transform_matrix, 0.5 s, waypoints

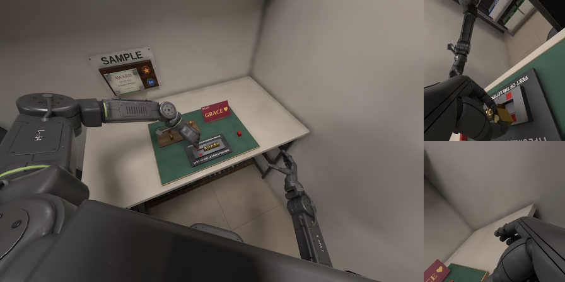R 485 -191 74, 62 78 -10, 79 -61 6, 81, tips 13 -10 103, 18 89 104, 3 90 105, -11 90 102, -24 88 86. L 476 185 76, 27 -14 -95, 45 89 0, 9, tips 13 -26 104, 12 -55 105, 6 -38 53, -9 -36 47, -18 -35 43. Base. Camera 124 18 625, 57 14 -81, 23 -97 0
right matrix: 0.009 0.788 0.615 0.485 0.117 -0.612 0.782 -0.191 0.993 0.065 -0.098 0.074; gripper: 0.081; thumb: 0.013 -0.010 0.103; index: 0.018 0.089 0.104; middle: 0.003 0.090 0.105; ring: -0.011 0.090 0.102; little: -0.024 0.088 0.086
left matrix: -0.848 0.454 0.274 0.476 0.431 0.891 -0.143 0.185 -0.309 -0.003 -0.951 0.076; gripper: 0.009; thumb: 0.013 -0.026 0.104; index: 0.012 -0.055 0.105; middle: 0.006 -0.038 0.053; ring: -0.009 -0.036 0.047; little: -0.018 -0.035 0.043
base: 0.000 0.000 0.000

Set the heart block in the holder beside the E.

right matrix: 0.008 0.788 0.615 0.485 0.116 -0.612 0.783 -0.191 0.993 0.066 -0.096 0.074
left matrix: -0.573 0.797 0.191 0.471 0.756 0.604 -0.251 0.155 -0.315 0.000 -0.949 0.065; gripper: 0.000; thumb: 0.014 -0.036 0.101; index: 0.014 -0.045 0.102; middle: 0.006 -0.037 0.053; little: -0.018 -0.034 0.044
